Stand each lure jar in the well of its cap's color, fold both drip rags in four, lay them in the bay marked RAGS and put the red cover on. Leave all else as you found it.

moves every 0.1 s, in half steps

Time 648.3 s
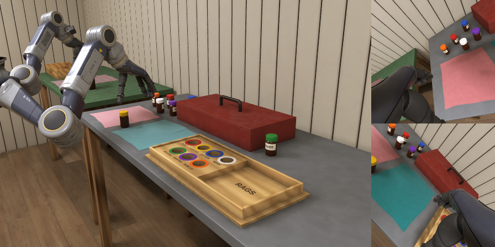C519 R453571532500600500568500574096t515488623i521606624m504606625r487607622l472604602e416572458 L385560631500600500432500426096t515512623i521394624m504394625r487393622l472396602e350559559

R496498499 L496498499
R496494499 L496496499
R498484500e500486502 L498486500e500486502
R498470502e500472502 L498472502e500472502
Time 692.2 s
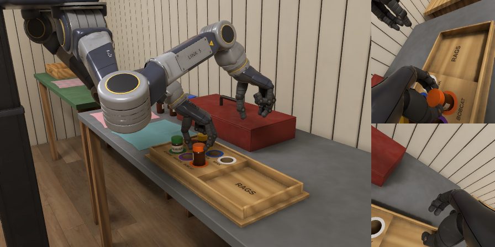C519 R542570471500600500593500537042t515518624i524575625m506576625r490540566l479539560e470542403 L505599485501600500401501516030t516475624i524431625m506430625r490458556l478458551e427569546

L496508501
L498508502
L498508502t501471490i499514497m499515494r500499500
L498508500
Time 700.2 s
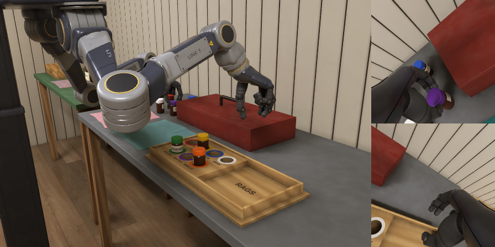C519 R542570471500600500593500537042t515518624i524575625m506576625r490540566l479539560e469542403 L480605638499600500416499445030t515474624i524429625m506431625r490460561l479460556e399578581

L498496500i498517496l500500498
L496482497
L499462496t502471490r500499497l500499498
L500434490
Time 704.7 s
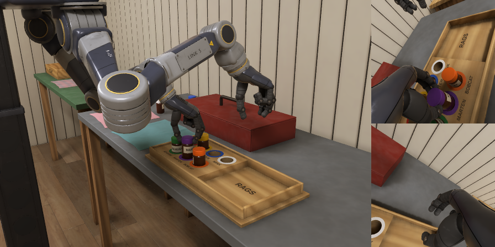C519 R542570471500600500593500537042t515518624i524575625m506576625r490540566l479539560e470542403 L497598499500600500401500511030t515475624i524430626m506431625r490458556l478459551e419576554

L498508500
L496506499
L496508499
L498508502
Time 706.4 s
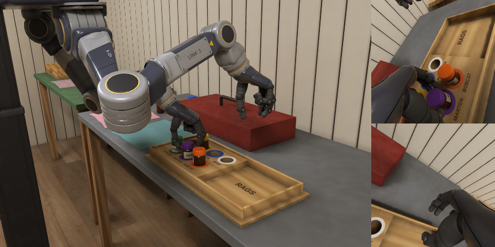C519 R542570471500600500593500537042t515518624i524575625m506576625r490540566l479539560e470542403 L497602498500600500401500511043t515482624i524424626m506424625r490460559l478460554e417577554

Lr500500504l501501504
Lr500500502l501501504
Lr500500502l500499503
Lr500500502l500500501
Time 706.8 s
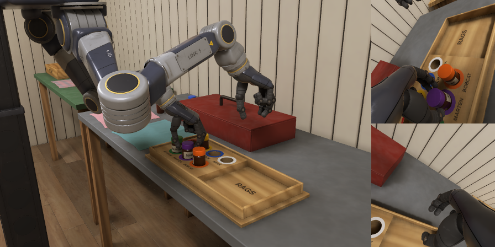C519 R542570471500600500593500537042t515518624i524575625m506576625r490540566l479539560e470542403 L497602498500600500401500511043t515482624i524424626m506425625r490460564l479461559e417577554

Lr500500502l500500501
Lr500500502
R497498493 L496490501t500502500i500498500m500498500
R495498483500502500500 L496474501
R491498462500506500500 L496448507
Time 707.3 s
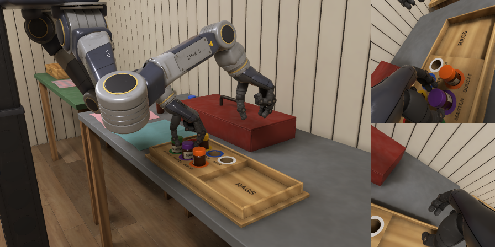C519 R542570469500600500593500537042t515518624i524575625m506576625r490540566l479539560e468542403 L497600499500600500401500511045t515483624i524423626m506423625r490460566l478461560e418576554

R488500436500508500500 L495420515
R486500418500510500500e442502476 L490420539500498500500
R486498409500512500500e439498477 L481444572500494500500
R486498407500512500500e442508486 L477470595500492500500
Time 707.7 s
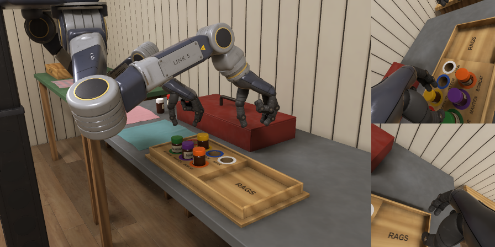C519 R540570452500600500596500529042t515518624i524575625m506576625r490540566l479539560e456543398 L495585507501600500400501509046t515484624i524423626m506423625r490460566l478461560e420575556

R488496410498512500500e452556515 L475490605500492500500
R487496412498512500500e474594548 L474500607500492502500
R489500414500510500500e487586554 L475500605502492500500
R490502429500508500500e492554539 L475500605502492500500
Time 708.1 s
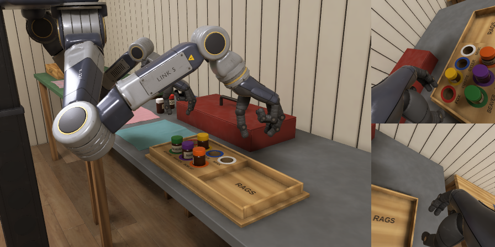C519 R538570432501600501598499521042t515518624i524576625m506576625r490540566l479539560e449558405 L490584531501600500400501503046t515484624i524423626m506423625r490460566l478461560e410580563

R490502451498506502500e498526522 L475502605500490500500
R493500474498504502500e500510510 L475502605500490500500
R496498491e502504502 L475502605502490500500
L475502605502490502500
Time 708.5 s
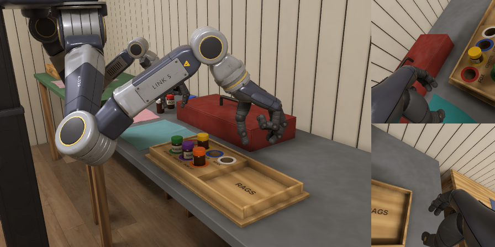C519 R537571425500600500598500518042t515518624i524575625m506576625r490540566l479539560e448562408 L485584554501600500400501495046t515484624i524423626m506423625r490460566l478461560e400583566

L476502607500490502500
L477500605500492500500
L475500605500492500500
L474500607500490500500
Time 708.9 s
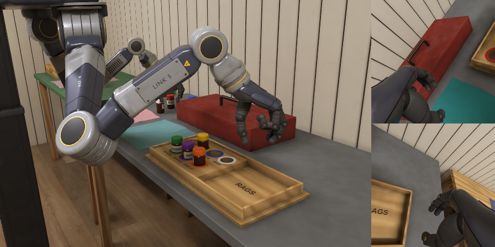C519 R537571425500600500598500518042t515518624i524575625m506576625r490540566l479539560e448562408 L480585578500600499401500489046t515484624i524423626m506423625r490460566l478461560e396584568

L474500607502490500500
L475502605502492500500
R498498500 L475502605500492500500
L475502605500490498500
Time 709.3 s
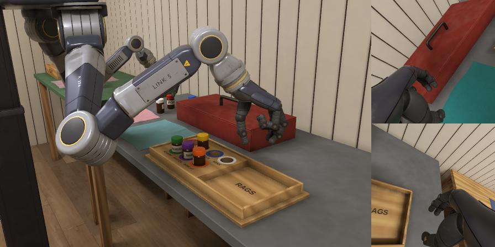C519 R537571425500600500598500518042t515518624i524575625m506576625r490540566l479539560e448562408 L475585602500600500402500482046t515484624i524423626m506423625r490460566l478461560e395582573

L475502605500490498500e499486536
L475500605500490500500
L474500607502492500500
L475502605502492500500
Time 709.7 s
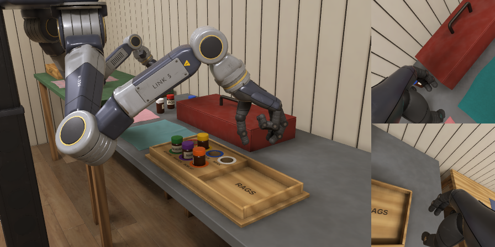C519 R537570425500600500598500518042t515518624i524575625m506576625r490540566l479539560e448562408 L469586625500600500403500475046t515484624i524423626m506423625r490460566l478461560e396579582

L475502605500490500500
L476512599500490500500
L478532587502492498500
L483542562502494498500
